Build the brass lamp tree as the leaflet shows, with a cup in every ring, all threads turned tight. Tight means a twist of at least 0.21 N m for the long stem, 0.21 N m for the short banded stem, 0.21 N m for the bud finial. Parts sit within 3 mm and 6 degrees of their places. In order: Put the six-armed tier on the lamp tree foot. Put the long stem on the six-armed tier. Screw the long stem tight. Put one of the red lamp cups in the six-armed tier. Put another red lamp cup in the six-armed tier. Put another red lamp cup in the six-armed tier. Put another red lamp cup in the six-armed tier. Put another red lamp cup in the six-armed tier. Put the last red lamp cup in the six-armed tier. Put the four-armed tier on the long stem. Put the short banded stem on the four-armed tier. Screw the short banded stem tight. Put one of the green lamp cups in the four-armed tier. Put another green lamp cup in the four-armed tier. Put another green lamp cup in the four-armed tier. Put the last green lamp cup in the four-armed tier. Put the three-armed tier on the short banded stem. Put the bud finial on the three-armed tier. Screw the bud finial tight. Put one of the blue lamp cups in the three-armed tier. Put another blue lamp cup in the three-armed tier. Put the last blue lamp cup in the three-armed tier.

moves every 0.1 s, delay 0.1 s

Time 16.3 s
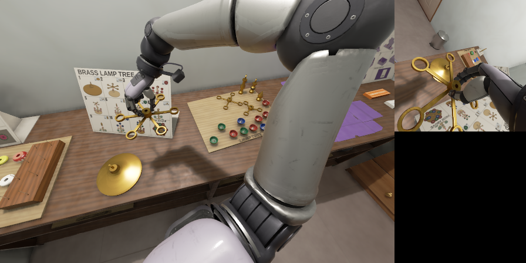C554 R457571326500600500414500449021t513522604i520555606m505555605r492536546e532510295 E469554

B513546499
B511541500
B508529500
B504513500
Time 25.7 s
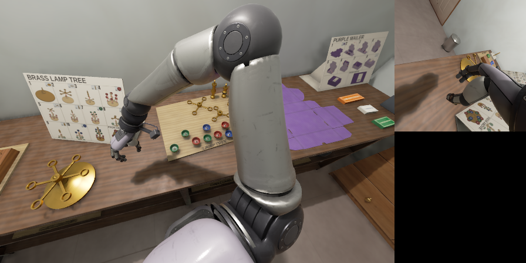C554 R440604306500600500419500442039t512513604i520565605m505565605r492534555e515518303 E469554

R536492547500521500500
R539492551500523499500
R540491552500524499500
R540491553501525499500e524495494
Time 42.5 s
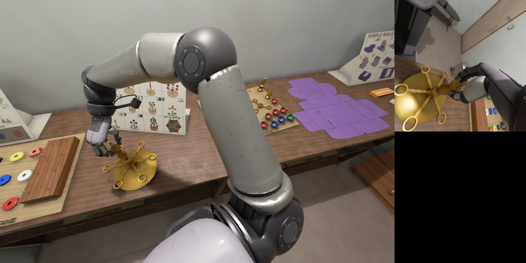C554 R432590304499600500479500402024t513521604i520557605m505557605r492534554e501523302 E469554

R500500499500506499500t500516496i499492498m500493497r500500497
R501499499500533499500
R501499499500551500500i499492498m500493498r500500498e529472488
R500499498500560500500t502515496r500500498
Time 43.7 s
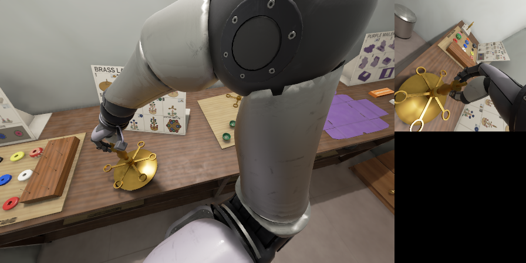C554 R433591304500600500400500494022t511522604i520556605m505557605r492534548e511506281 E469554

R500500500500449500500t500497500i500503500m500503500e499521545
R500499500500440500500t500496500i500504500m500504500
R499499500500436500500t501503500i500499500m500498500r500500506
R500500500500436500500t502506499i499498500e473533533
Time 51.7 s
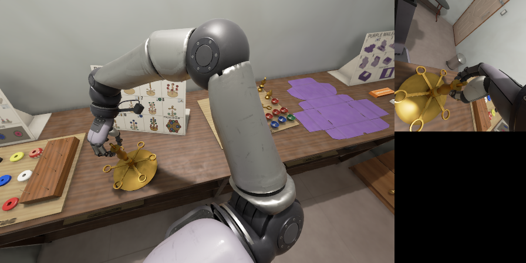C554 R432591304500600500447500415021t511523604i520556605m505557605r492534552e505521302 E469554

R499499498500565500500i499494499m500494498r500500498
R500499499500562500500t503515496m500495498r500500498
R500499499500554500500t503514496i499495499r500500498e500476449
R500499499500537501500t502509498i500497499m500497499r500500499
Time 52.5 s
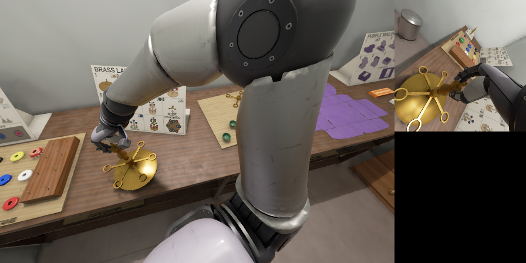C554 R432591304500600500402500480025t511521605i520557605m505558605r492534550e512507285 E469554

R500500501500438500500t500494500i500506500m500506500r500500501
R500500500500436500500t501503500i500499500m501500500r500500505
R500500500500436500500t502509498i500495499m500496499
R500500500500439500500t501506500i500495500m500495500r500500504
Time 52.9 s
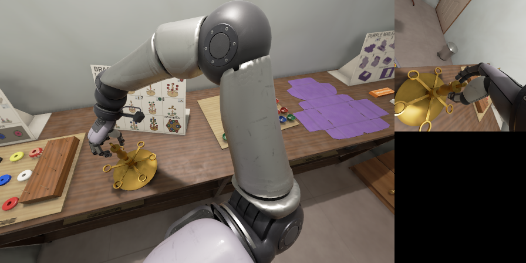C554 R432590304500600500440500420030t512519605i520560605m505561605r492534553e509517299 E469554

R500500500500447500500t500501500i500499500m500498500
R499500499500459500500t499506499i500499500m500499500
R500500498500476500500t500513497i499495499m500496499r500500497
R500500498500489500500t501517495i499493498m500494498
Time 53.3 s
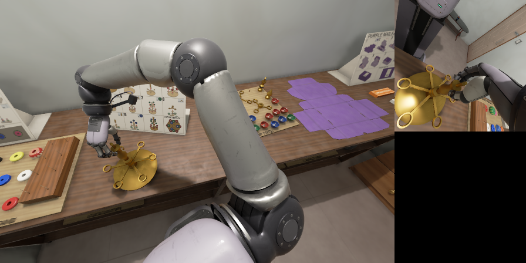C554 R433591304500600500495500400024t513522604i520558605m505558605r492534555e499527305 E469554

R500499498i499493498
Rt500517495i499492498m500493498r500500498
Rr500500498
R500499498500501499500r500500498
R500499498500510499500r500500498e505492497
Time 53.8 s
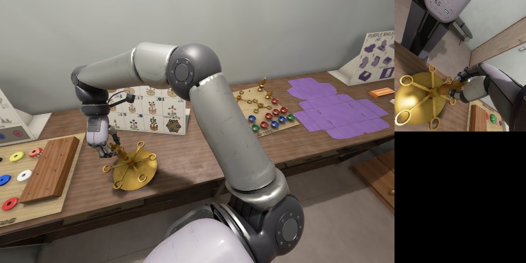C554 R432591304500600500500500400021t514523604i520557605m505557605r492534551e497529305 E469554

R500499498500523500500t500516496m500494498r500500498
R500499498501539500500t500515496i500494499r500500498
R500499498500552500500t500514496m500495498r500501498
R499499498500560500500t501512497i499495499
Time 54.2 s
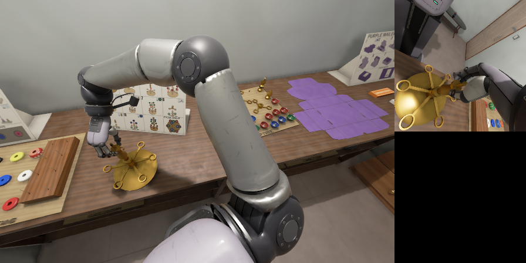C554 R433591304500600500478500402021t513523605i520556605m505557605r492534549e501525304 E469554

R499499498500564500500t501510497i499496499m500497499e531466472
R499499499500565500500t502509498i499497499r500501499
R499499499500564501500i499498499
R499499500500558501500
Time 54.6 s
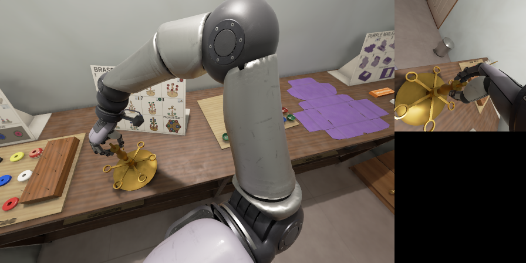C554 R432591304501600500419500441022t512522604i520556605m505557605r492535547e511514296 E469554

R500500500501548501500t502509498
R500500500501522500500t501504500i500499500m500499500e496490474
R499499500501494500500t500499500i501500500m500500499
R499499500500467500500t500497500i500501500m500501500
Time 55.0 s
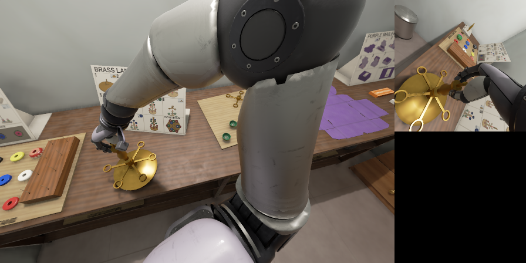C554 R433591304500600500400500494023t512522605i520557605m505558605r492536547e512507283 E469554

R499500501500449500500t500496500i500503500m500503500
R500500501500440500500t500496500i500504500m500504500e491530547
R500500501500436500500t500503499i500498500m500498500r500498509
R500500500500436500500t501506499i500498500m500498500r500498508
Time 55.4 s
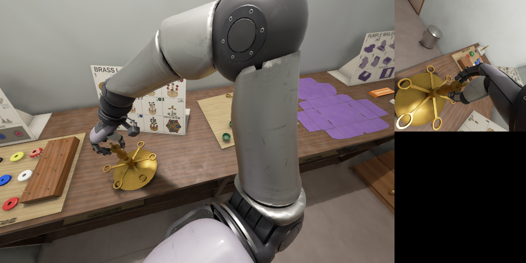C554 R432591304500600500414500448029t512518605i520559605m505561605r492536547e512513295 E469554

R500500500500437500500t500503500i500499500m500499500r500499507
R500500500500443500500t500502500i499500500m500499500
R500500499500452499500t500508498i499497499m500497499r500500499
R500500499500478499500t501514496i499493498m500494498r500500497
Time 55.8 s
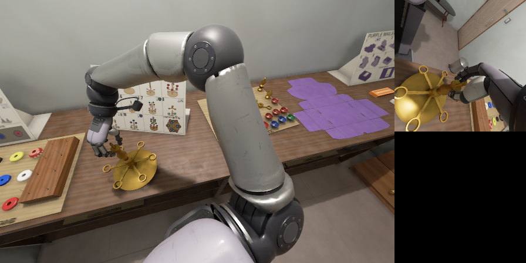C554 R432591304499600500472500404026t513520605i520558605m505559605r492534555e502524304 E469554

R500500498500506500500t501516495i500492498m500493498e502495498
R500499498500533500500i500492498r500500498
R500499498500551500500r500500498
R500499498500560500500t501515496r500500498
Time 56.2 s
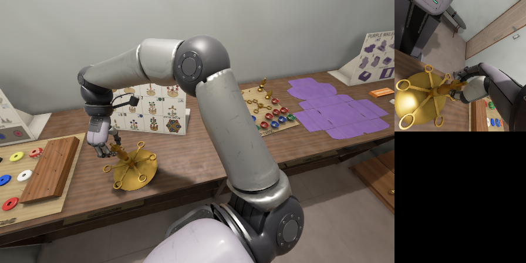C554 R432591304500600500478500402021t513523604i520556605m505557604r492534552e501525304 E469554

R500499498500564500500r500500498e531466472
R500499498500565500500
R500499499500564500500t503516496r500500498
R500499499500558501500
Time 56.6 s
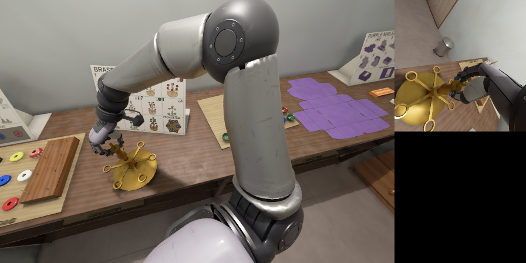C554 R432591304500600500419500441021t511522604i520556604m506557604r492534550e511514296 E469554

R500499500500548501500t503514496i499495499
R500499500500523500500t501505499i499498500m500498500
R499499500500494500500t500499500i500500499m500501500r500500501e499501504
R499500499500467500500t500498500i500501500m500501500
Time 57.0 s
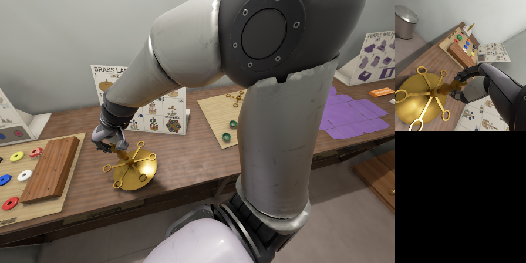C554 R433591304500600500400500494022t512523604i520556605m506557605r492534549e513507283 E469554

R499500500500449500500t500497500i500503500m500503500
R500500500500440500500t499496500i500504501m500504500
R500500501500436500500t501500500i500499500m500498500r500500506
R500500501500436500500t501504500i499499500m500498500e473535532
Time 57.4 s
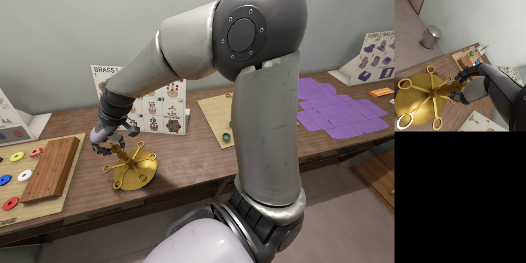C554 R432591304500600500414500448029t512519604i520559605m506560605r492534550e512513295 E469554

R500500500500436500500t502511498i499496499m500495499r500500503
R500500499500443500500t500501500i500500501m500499500r500500501
R500500499500452500500t500506499i500498500m500497499
R500500499500478500500t499512497i499495499m500495498r500500498
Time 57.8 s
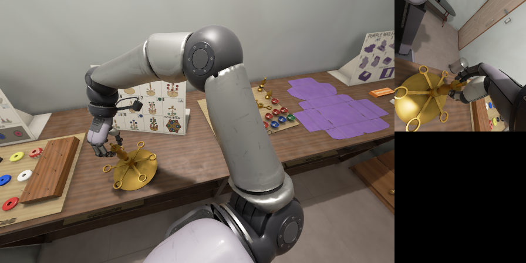C554 R432591304500600500472500404024t514521604i520558605m506558605r492534555e502524304 E469554

R500500498500506500500t500516496i499492498m499493498
R501499498500533500500t500512496i499494498m500494498
R500499498500551500500t500513496i500494498r500500498e531472489
R500499498500560500500m500494498r500500498
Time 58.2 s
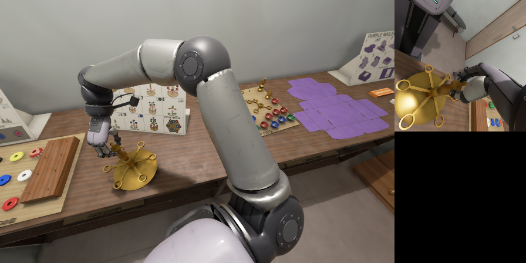C554 R432591304500600500478500402021t513523604i520556605m505557605r492534553e501526305 E469554

R500499499500564500500t502514496r500500498
R500499499500565500500t502516496i499494499m499493498r500500498
R499499499500564500500r500500498e514467454
R500499499500558501500r500500498
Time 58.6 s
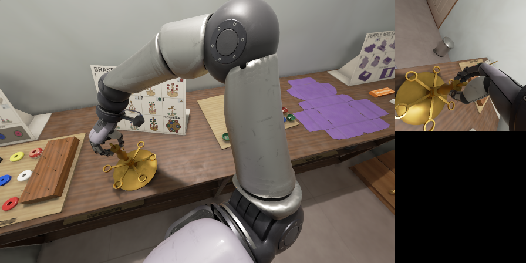C554 R432591304500600500419500441021t512522604i520556605m505557604r492534550e511514297 E469554

R500499500500548501500t502514496i499495499m500494498
R500499500500522501500t501506498i500498499m500497499
R499499500500494500500t500499500i500501500m500500499r500500501
R499499500500467500500t500498500i500502500m500502500e502514531
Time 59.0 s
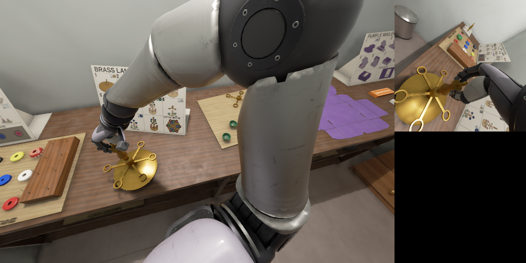C554 R433591304500600500400500494022t511523604i520556605m505557605r492534549e513507284 E469554

R499499500500449500500t500497500i500503500m500503500
R500500500501440500500t500497500i500504500m500504500
R500500500500436500500t501500500i500498500m500498500r500500506
R500500501500436500500t501504500i499499500m500499500e473535532
